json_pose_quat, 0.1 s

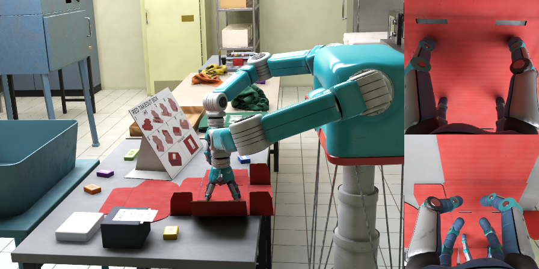R 461 -206 72, -1 18 -98, -71 69 14, 40, tips 0 -27 123, 27 0 124, 0 27 123, -26 0 123. L 434 33 12, 0 0 -100, 70 72 0, 126, tips 0 73 123, 72 0 123, 0 -73 123, -73 0 123. Base. Camera 333 1661 714, 9 -96 -28, -100 -8 -4
{"right": {"position": [0.461, -0.206, 0.072], "rotation": [0.030, -0.383, 0.919, 0.087], "gripper": 0.040, "thumb": [0.000, -0.027, 0.123], "index": [0.027, 0.000, 0.124], "middle": [0.000, 0.027, 0.123], "ring": [-0.026, 0.000, 0.123]}, "left": {"position": [0.434, 0.033, 0.012], "rotation": [0.000, 0.376, 0.927, 0.001], "gripper": 0.126, "thumb": [0.000, 0.073, 0.123], "index": [0.072, 0.000, 0.123], "middle": [0.000, -0.073, 0.123], "ring": [-0.073, 0.000, 0.123]}, "base": [0.000, 0.000, 0.000]}

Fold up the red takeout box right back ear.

{"right": {"position": [0.512, -0.210, 0.050], "rotation": [0.032, -0.383, 0.919, 0.086], "gripper": 0.041, "thumb": [0.000, -0.028, 0.123], "index": [0.026, 0.000, 0.123]}, "left": {"position": [0.432, 0.032, -0.001], "rotation": [-0.001, 0.370, 0.929, 0.000], "gripper": 0.118, "thumb": [0.000, 0.065, 0.125], "index": [0.060, 0.000, 0.126], "middle": [0.000, -0.065, 0.126], "ring": [-0.070, 0.000, 0.124]}}
